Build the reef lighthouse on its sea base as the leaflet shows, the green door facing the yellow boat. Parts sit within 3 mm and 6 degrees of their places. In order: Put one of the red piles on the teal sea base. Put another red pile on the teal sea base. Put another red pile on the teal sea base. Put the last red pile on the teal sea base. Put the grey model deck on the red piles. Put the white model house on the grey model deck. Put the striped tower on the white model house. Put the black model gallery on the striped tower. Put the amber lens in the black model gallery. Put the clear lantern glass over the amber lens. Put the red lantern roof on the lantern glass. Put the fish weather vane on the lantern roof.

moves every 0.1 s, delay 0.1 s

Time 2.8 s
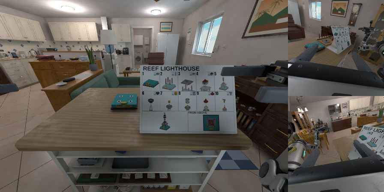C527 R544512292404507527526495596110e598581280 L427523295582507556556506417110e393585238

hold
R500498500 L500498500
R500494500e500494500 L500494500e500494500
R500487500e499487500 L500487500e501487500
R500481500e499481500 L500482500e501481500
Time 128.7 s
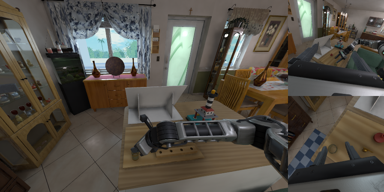C527 R493603325452579538562500578058e590557301 L427523295582507556556506417110e393585238

hold
hold
R500500500
hold
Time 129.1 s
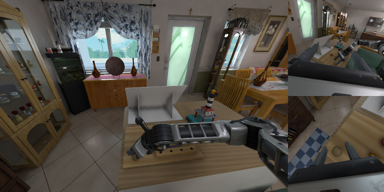C527 R488606324449579535557500582058e588558301 L427523295582507556556506417110e393585238

hold
R501506498
R502513496
R502518497501500499500
R502519499e499506498
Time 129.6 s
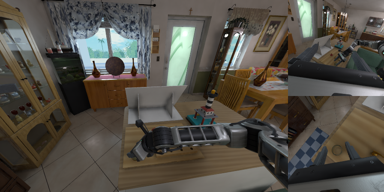C527 R489609323449579535557500582058e588560301 L427523295582507556556506417110e393585238

R501516499500500500500
R500510500
R500505500
hold
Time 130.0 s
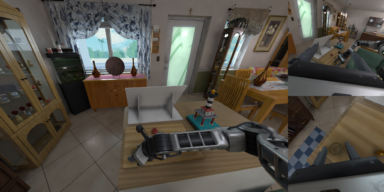C527 R489615323450579535557500582058e588562300 L427523295582507556556506417110e393585238

hold
R500500500500500500468
hold
hold
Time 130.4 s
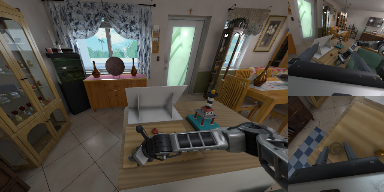C527 R489615322450579535557500582049e588562300 L427523295582507556556506417110e393585238

hold
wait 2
R501490501
R504481503500501500500
R513477507500503500500
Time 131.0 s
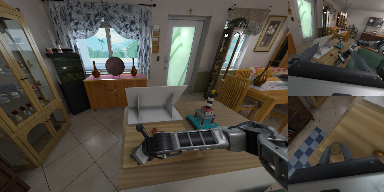C527 R489613323450579536557500582035e588562300 L427523295582507556556505417110e393585238

R522477511500506500500
R532476516500508500500
R539475521500510500500e528479487
R542474523500511500500e529479484
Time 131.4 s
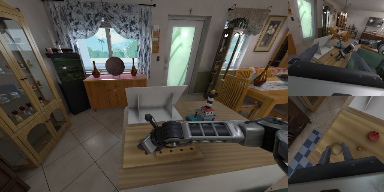C527 R500602328453579540565500576035e596556298 L427523295582507556556506417110e393585238

R543474522500511500500e527480482
R544475522500511500500e526481480
R544474523500512500500
R544474524500512500500
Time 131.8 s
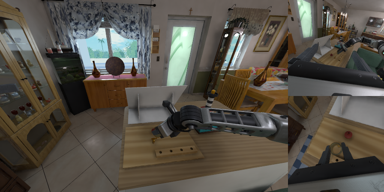C527 R519591338461579548577500564035e608547290 L427523295582507556556506417110e393585238

R544474523500512499500
R544474523500512500500
R544474523500512500500
R544474522500512500500
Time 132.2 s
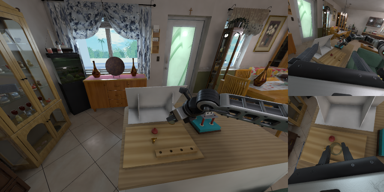C527 R539580348470579554587500549035e616541281 L427523295582507556556506417110e393585238

R544474522500512499500
R544474522500511499500
R544474523500511500500
R545474522500512500500
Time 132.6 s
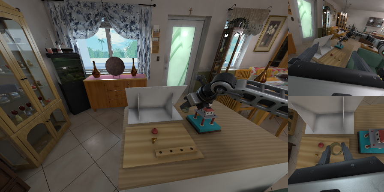C527 R555569356479579558594500535035e619538276 L427523295582507556556506417110e393585238

R544474522500512500500e501491498 Le500500500
R544474522501512500500
R544474522501512500500
R544475522500512499500
